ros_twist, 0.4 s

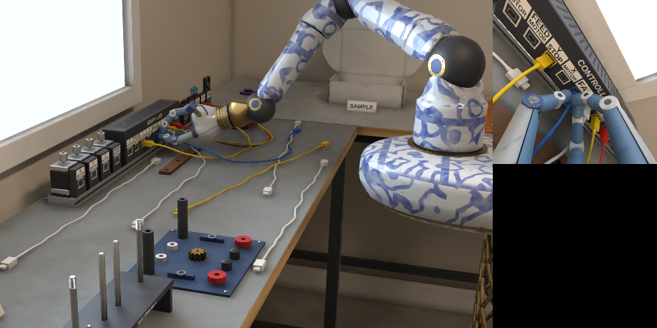R 725 -102 53, 95 5 -32, 17 -91 37, 4, tips 0 -14 145, 3 1 140, -9 11 144. Base. Camera 70 1492 527, 26 -92 -31, -96 -27 2

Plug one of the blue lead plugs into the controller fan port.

twist: {linear: {x: 0.002, y: -0.002, z: 0.000}, angular: {x: 0.00, y: 0.00, z: 0.00}}
gripper: {position: 0.001}
thumb: {thumb_x: 0.000, thumb_y: 0.000, thumb_z: 0.000}
index: {index_x: 0.000, index_y: 0.000, index_z: 0.000}
middle: {middle_x: 0.000, middle_y: 0.000, middle_z: 0.000}
cmd_vel: {linear: {x: 0.000, y: 0.000}, angular: {z: 0.000}}
